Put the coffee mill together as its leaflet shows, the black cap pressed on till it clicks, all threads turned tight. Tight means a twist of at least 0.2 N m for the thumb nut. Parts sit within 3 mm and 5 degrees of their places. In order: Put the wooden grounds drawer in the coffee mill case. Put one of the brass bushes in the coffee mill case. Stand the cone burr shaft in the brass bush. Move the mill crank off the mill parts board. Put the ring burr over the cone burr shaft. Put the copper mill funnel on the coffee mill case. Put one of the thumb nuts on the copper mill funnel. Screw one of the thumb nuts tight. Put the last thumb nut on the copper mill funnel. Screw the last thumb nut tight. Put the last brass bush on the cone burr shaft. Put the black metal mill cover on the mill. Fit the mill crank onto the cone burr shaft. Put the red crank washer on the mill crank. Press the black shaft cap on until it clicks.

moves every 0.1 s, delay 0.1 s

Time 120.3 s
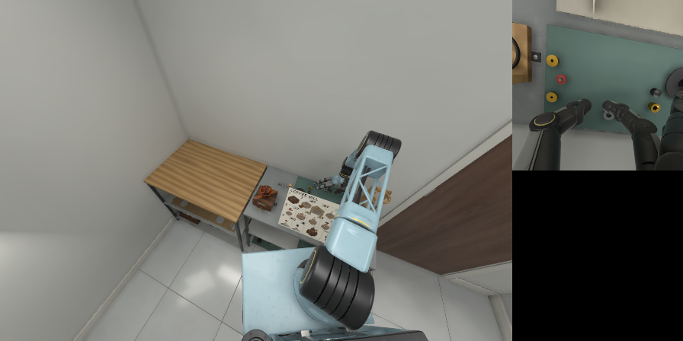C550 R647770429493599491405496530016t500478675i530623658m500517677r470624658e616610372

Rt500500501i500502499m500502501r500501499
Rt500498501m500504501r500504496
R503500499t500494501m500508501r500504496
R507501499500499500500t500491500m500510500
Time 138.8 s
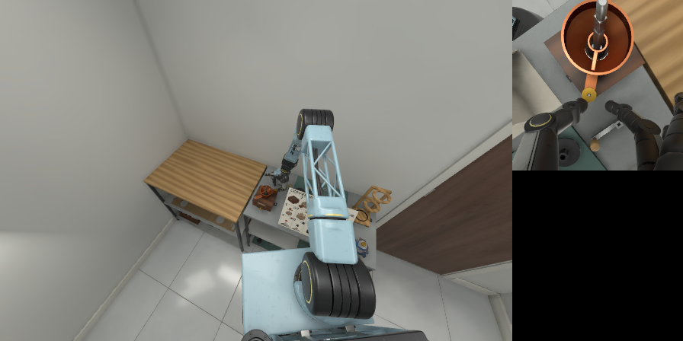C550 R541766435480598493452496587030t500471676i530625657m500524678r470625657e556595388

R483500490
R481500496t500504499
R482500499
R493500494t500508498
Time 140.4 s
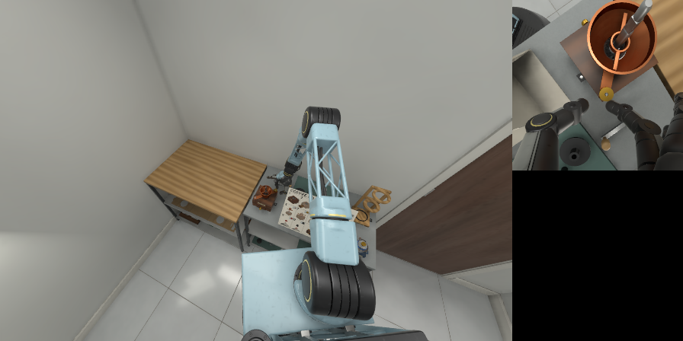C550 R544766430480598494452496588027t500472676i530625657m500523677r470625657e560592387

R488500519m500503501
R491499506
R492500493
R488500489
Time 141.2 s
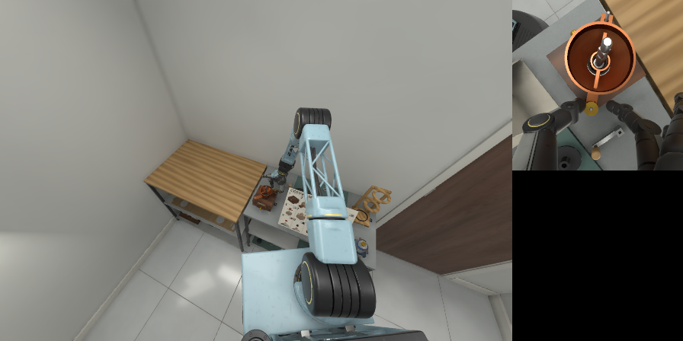C550 R535766432480598493452496587035t500467677i530625657m500525678r470625657e553593388

R504500487t500509498
R506499489t500507498
R503499495t500501500
Rt500498501
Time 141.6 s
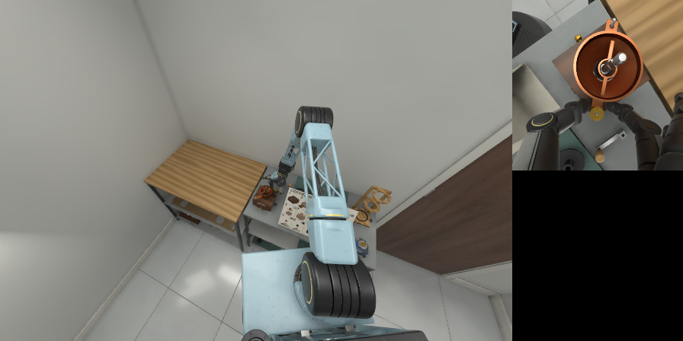C550 R535766428480598494452496588027t500475675i530625657m500525678r470625657e553592387

Rt500497501
R501500498
R505500491
R509500485
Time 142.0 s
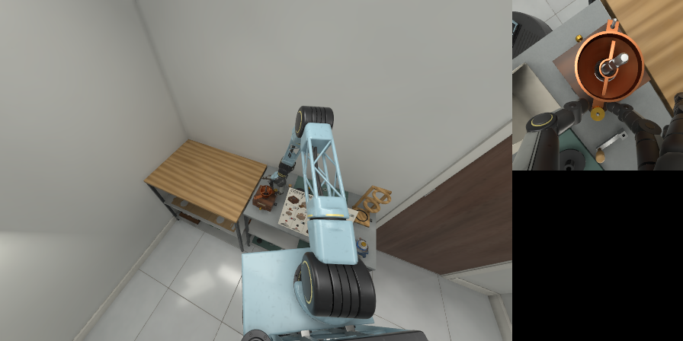C550 R536766427480598493452496588029t500473676i530625657m500525678r470625657e554592387

R510500493
R510500506
R512501511m500495499
R516501510m500493498
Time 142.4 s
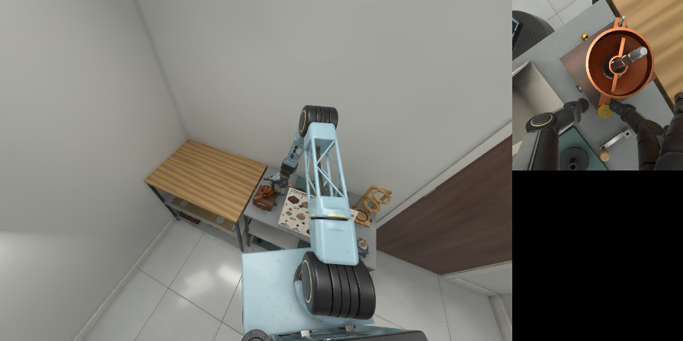C550 R539766426480598494451496587035t500473676i530625657m500531679r470625657e558591387

R518501503m500492498
R517500500m500490498
R506500506
R495500515m500490498
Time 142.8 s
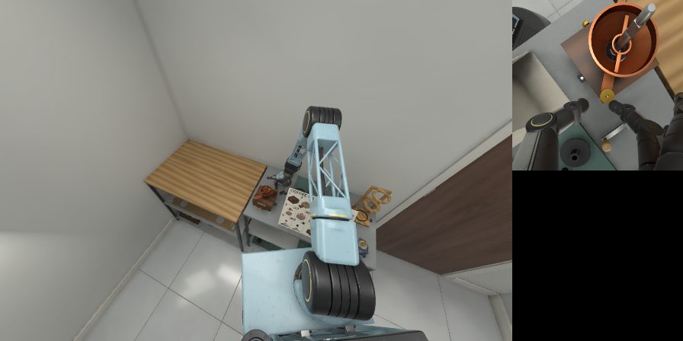C550 R546766428480598494452496588031t500473676i530625657m500527678r470625657e561592387

R488500521m500498499
R488500520m500502500
R490500507m500504501e487504502
R492500493
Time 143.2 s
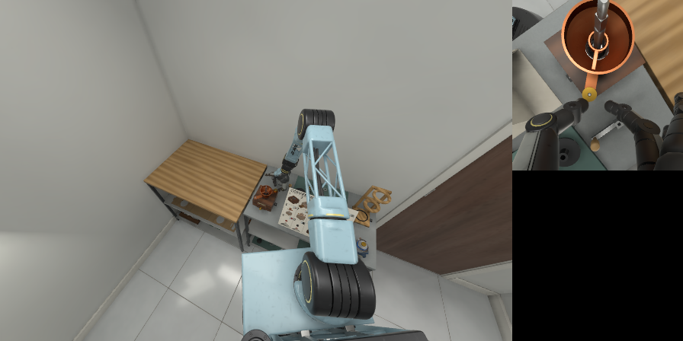C550 R542766436480598493452496588029t500471676i530625657m500523677r470625657e557595388

R488500488
R484501489t500502499
R481501496t500504499
R483500500
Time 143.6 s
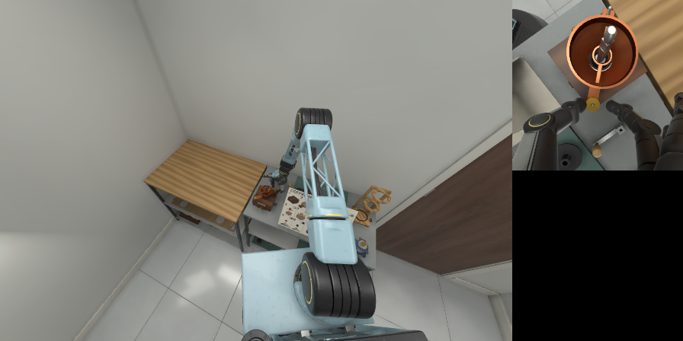C550 R537766432480598493452496587034t500468677i530625657m500525678r470625657e554594388

R493500495t500508498
R504499486t500509498
R511499480t500507498
R512499480t500501500
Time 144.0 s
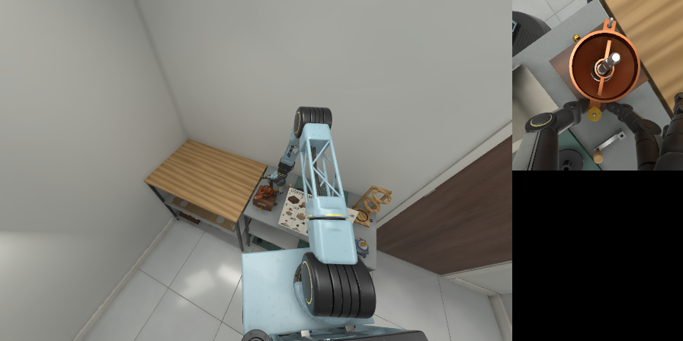C550 R536766428480598493452496588028t500474675i530625657m500525678r470625657e553592387

R510501492t500498501
R509501506
R512501511
R517501509m500495498
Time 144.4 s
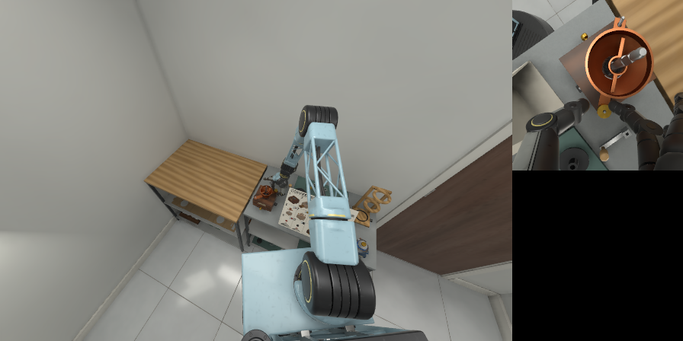C550 R539766426480598494452496587033t500473676i530625657m500530679r470625657e558591387

R520501503m500493498
R517501500m500491498
R505501506m500490498
R493501516m500492498
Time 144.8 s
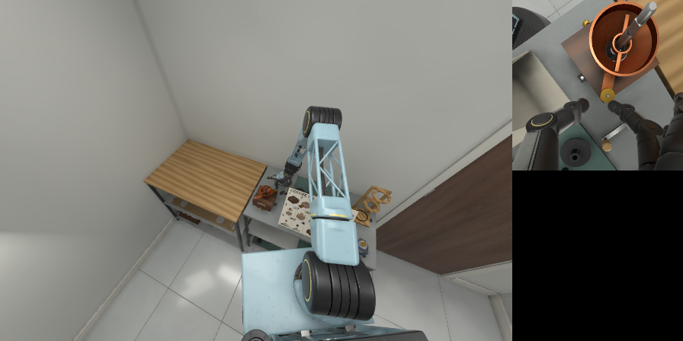C550 R546766428480598494452496588030t500473676i530625657m500526678r470625657e561592387

R488500521m500498500
R489500519m500502501
R491500506m500504501
R492500493
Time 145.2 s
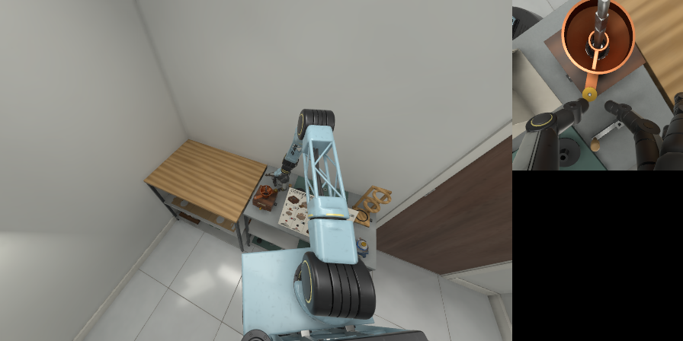C550 R542766436480598493452496587028t500471676i530625657m500523678r470625657e557595388

R488500489
R483500490
R480500496t500503499
R482500500
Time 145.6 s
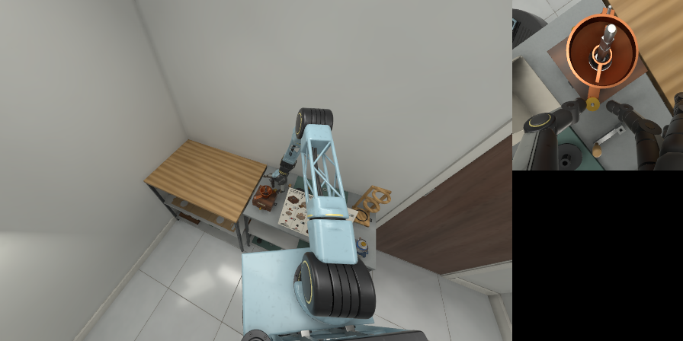C550 R537766432480598493452496587034t500468677i530625657m500525678r470625657e555594388

R493500494t500508498
R504500487t500509498e503493498
R508500490502497498500e498493498
R506501497504494495500t500501500
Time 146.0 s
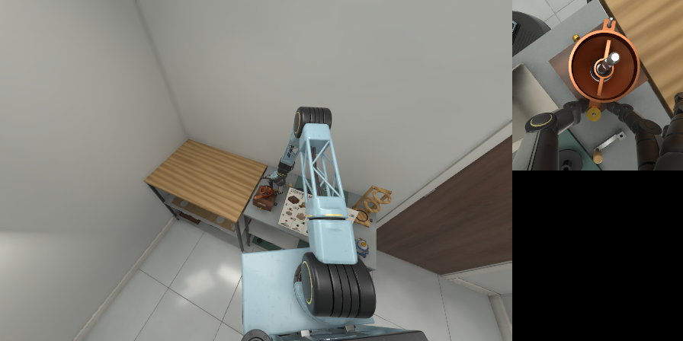C550 R536767428480598494452496587029t500473676i530625657m500525678r470625657e553592387

R505503502506489491500t500498500
R506504503507485488500
R506503502506487490500
R503502502504492494500
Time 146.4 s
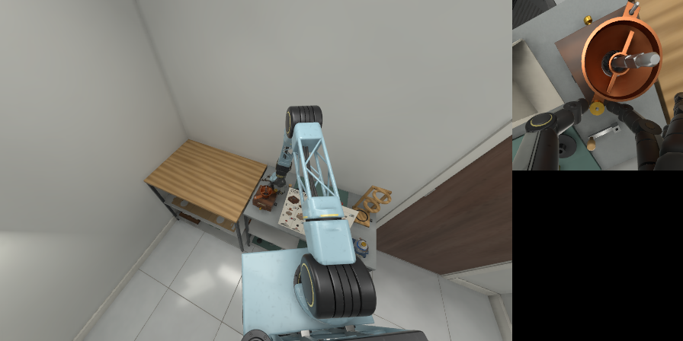C550 R538768429493600500437496577029t500473675i530625657m500525678r470625657e545591387

R502501501502497497500
hold
hold
hold
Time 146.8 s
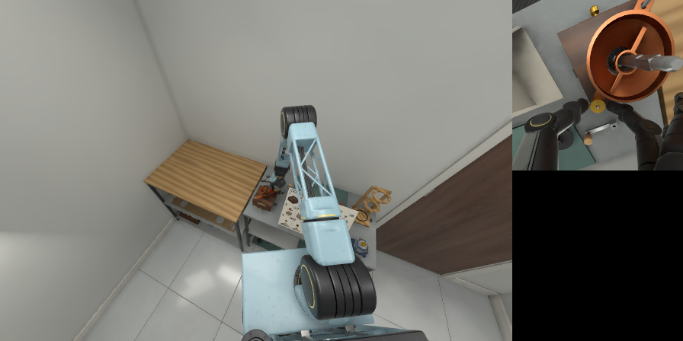C550 R539768430497600503433496574030t500472675i530625657m500525678r470625657e540591386

hold
hold
R500501499
hold
R500500500
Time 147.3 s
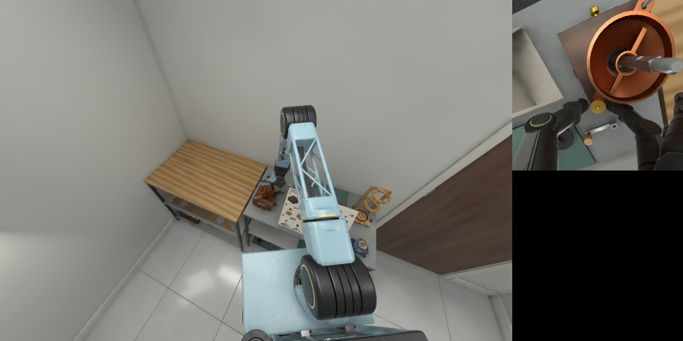C550 R539768430497600503433496574030t500472675i530625657m500525678r470625657e539591386

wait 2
Rt500503500m500497500
R500500500500501500500t500506500m500495500
Rt500504500
R500500499500501500500t500504500m500495500
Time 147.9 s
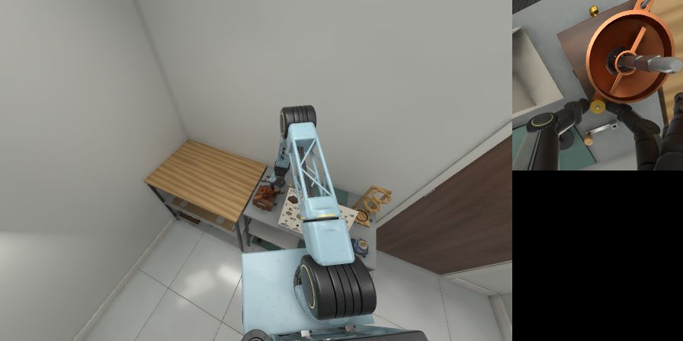C550 R539768430497600503434496575024t500475675i530625657m500523678r470625657e539591386

R500500499500502500500t500503499i500499501m500494498r500499501
R500500500t500510496i500494505m500483493r500496504
R500500500500501500500t500517493i500493506m500472487r500493506
R500500500500504500500t500519492i500492506m500470486r500491507
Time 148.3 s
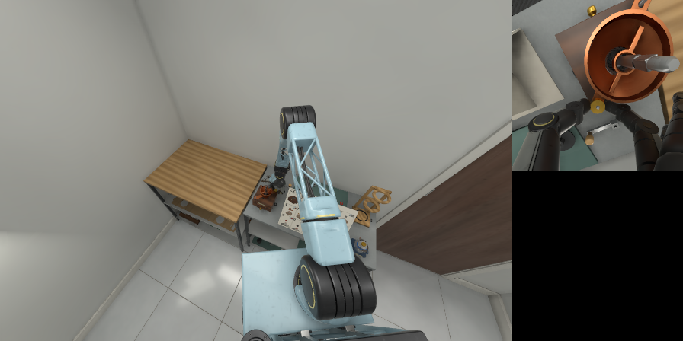C550 R539768430497600503435496576021t500477675i530622659m500521677r470623659e539591386

R500500499500515500500t500519492i500492506m500470486r500490507
R500499499500526500500i500492506r500494505
R500499499500533500500i500492505r500498502
R500499499500536500500i500492505
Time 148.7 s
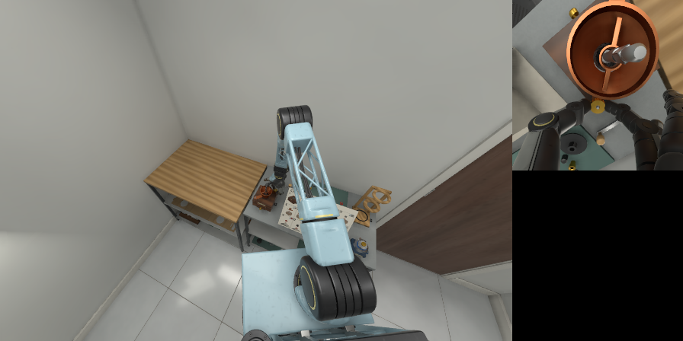C550 R539768430498600503458496591019t500478675i530612667m500520677r470609670e536591386

R501499499500535500500i500492505r500499500
R500500500500531500500i500492505
R500500500500519500500i500492505r500501499
R500499500i500492504
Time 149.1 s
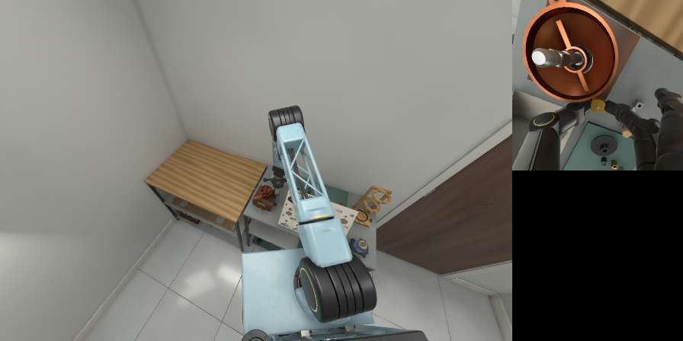C550 R539768430500600504505496600019t500478675i530603672m500520677r470603673e529592385

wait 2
Ri500498501m500471487
hold
R499499501
hold
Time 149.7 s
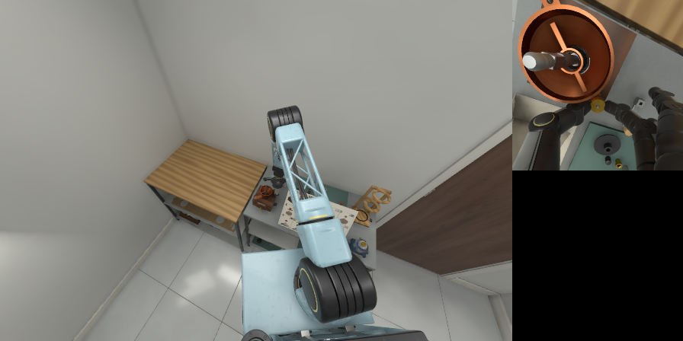C550 R539768430500600504507496600019t500478675i530595676m500520677r470603673e527592385

hold
Rt500514495m500478491r500504498
Rt500505499m500492498r500501499
R499498500t500499500m500500501r500500499
Rm500501500r500499501
